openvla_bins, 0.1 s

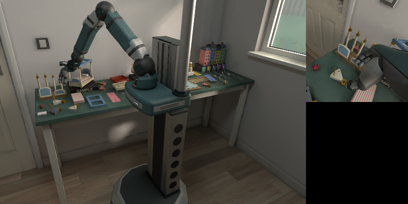R -604 -127 1403, -30 93 22, -61 -36 70, 56, tips 15 11 124, 21 82 125, 4 82 125. Base. Camera 1479, 3 -89 -45

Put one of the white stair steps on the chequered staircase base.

125 131 131 128 128 128 148 128 128 128 128 128 128 128 128 128 128 128 128
